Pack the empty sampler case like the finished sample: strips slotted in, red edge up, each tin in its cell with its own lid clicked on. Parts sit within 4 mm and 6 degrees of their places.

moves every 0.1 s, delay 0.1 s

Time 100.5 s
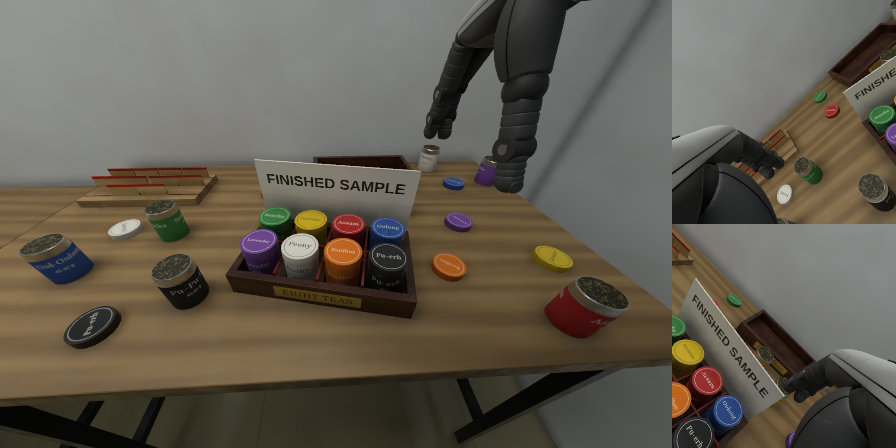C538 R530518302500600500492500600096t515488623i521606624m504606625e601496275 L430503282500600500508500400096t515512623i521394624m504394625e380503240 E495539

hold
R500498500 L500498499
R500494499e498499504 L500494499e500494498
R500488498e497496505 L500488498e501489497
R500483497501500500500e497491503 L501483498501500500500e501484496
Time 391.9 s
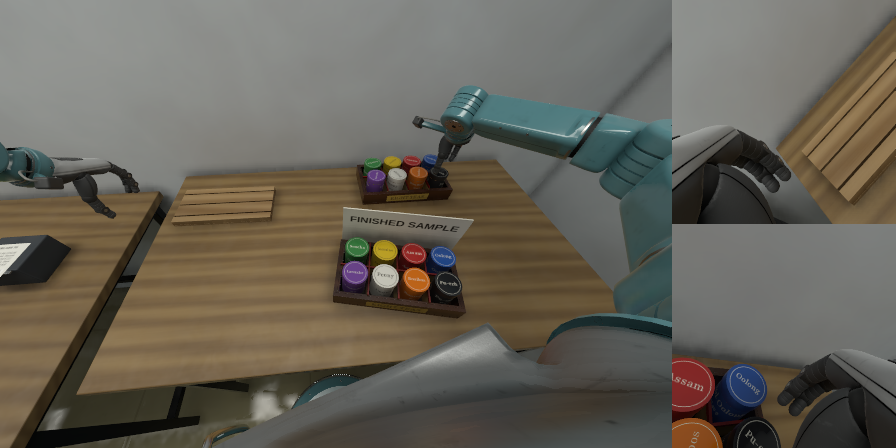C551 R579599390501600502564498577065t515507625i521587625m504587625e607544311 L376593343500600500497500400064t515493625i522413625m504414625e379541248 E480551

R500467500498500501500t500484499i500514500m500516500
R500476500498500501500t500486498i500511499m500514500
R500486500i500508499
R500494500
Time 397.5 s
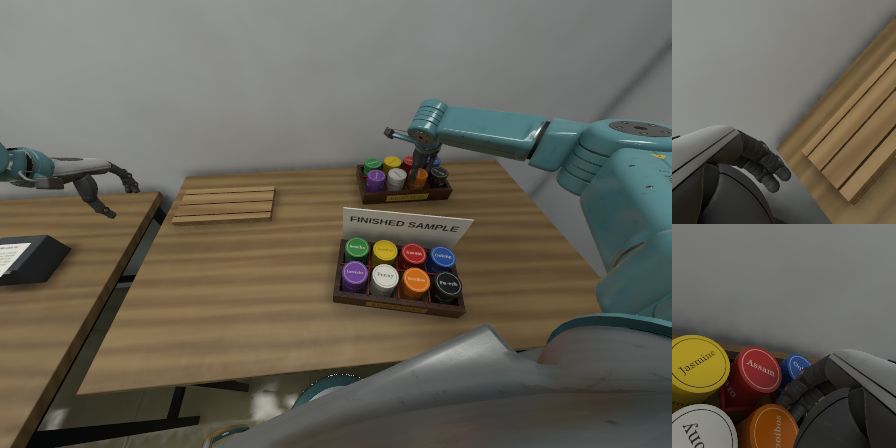C551 R564609388500600497564502576051t515512624i521579625m504578625e597547317 L376593344500600500497500400064t515493625i522413625m504414625e379541248 E480551

Rt500495500i500506500m500507500
Rt500495500i500506500m500507500
Rt500497500
hold
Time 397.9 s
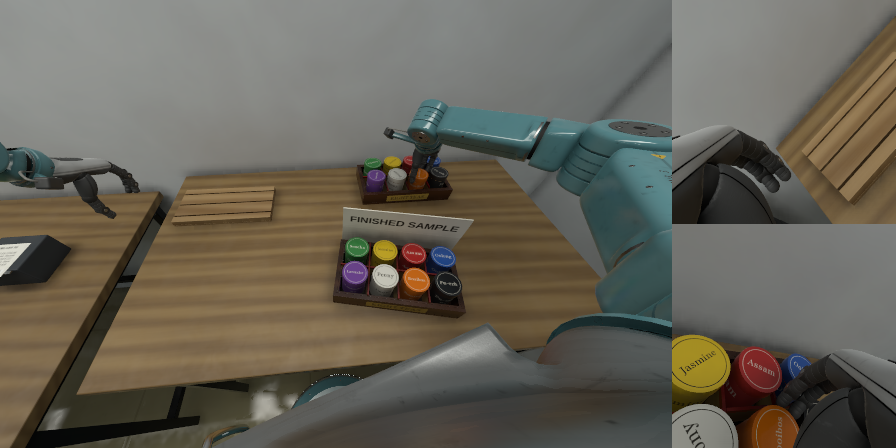C551 R564609388500600497564502576061t515508625i521585625m504584625e597547317 L376593344500600500497500400064t515493625i522413625m504414625e379541248 E480551

hold
R500492500
R500483500
R500472500
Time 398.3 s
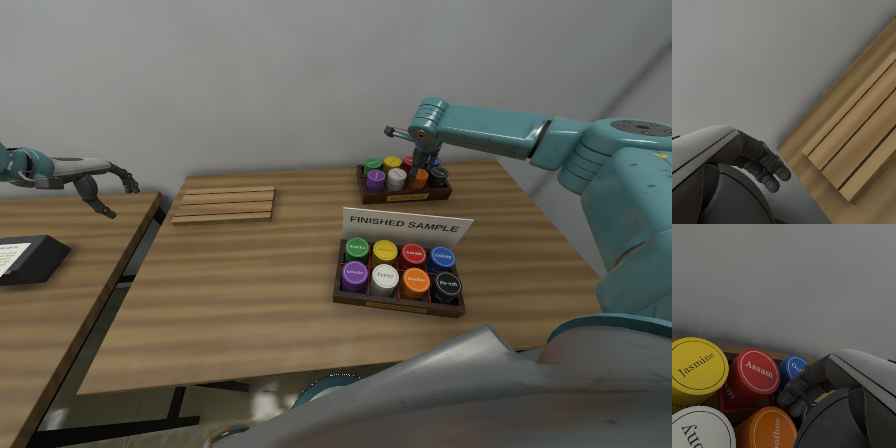C551 R563607388500600497564502576064t515507625i521586625m504586625e597547317 L376593343500600500497500400064t515493625i522413625m504414625e379541248 E480551

R500466500t500497500i500503500m501503500
R500463500501500500500t500492500i500508500m501508500
R500465500t500487500i500512500m500513500e503485499
R501472500501500500500t500484499i500512500m500516500
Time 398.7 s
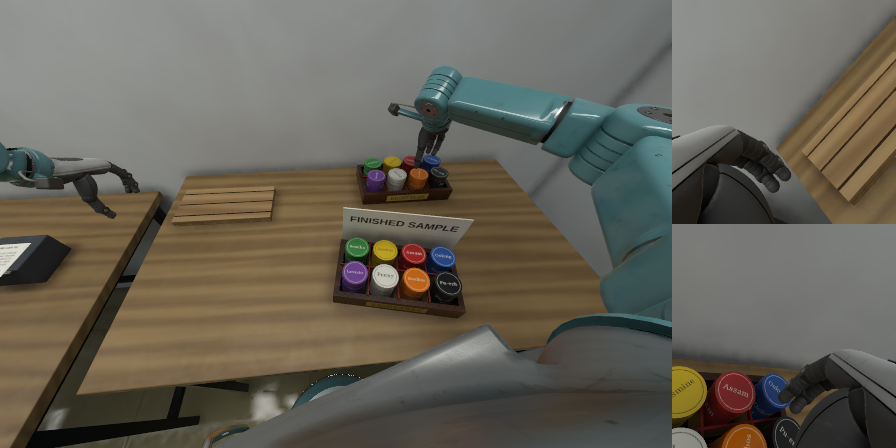C551 R564593388500600498564502576074t515502625i521592626m504592625e599543317 L376593344500600500497500400064t515493625i522413625m504414625e379541248 E480551

R500480500502500500500t500488498i500509499m500512500
R500490500i500507499
hold
hold
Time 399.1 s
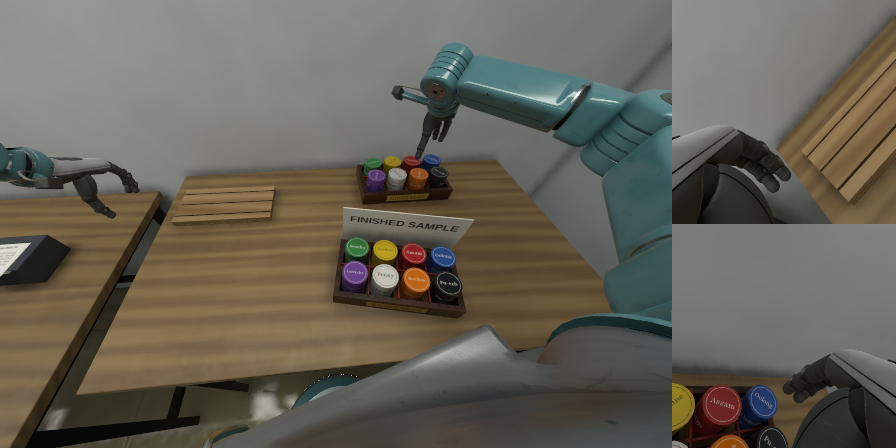C551 R564586388500600500564500576096t515488623i521604625m504606625e600539316 L376593343500600500497500400064t515493625i522413625m504414625e379541248 E480551

hold
hold
hold
hold
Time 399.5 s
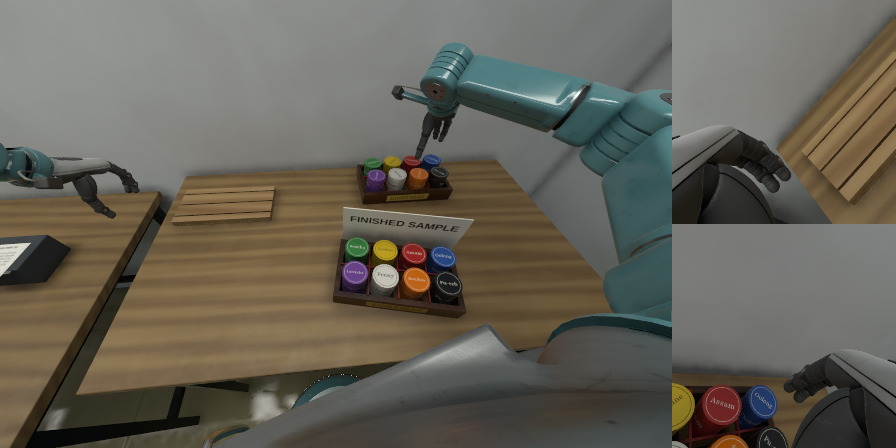C551 R564586388500600500564500576096t515488623i521606624m504606625e599539316 L376593343500600500497500400064t515493625i522413625m504414625e379541248 E480551

hold
hold
hold
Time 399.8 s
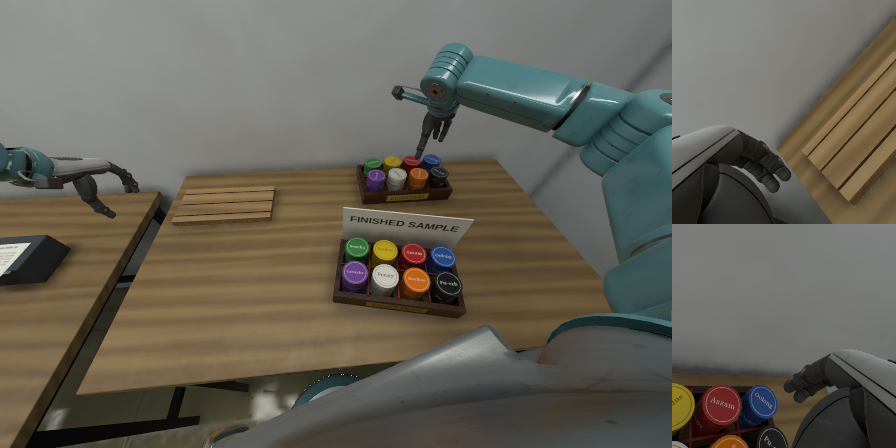C551 R564586388500600500564500576096t515488623i521606624m504606625e599539316 L376593343500600500497500400064t515493625i522413625m504414625e379541248 E480551

hold
hold
hold
hold
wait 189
done
